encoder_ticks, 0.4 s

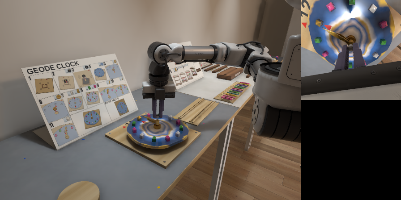R joints 59 100 -79 128 -76 93 -76, 607 42 101, 1 -1 -100, -55 -84 0, 12. Torso joints 600. Base. Camera 127 479 426, 71 -59 -38, -64 -77 1
2716,3188,1149,3504,1186,3101,1181,12,600,0,0,2048

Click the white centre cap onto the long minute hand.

2715,3181,1134,3508,1172,3092,1184,0,600,0,0,2048
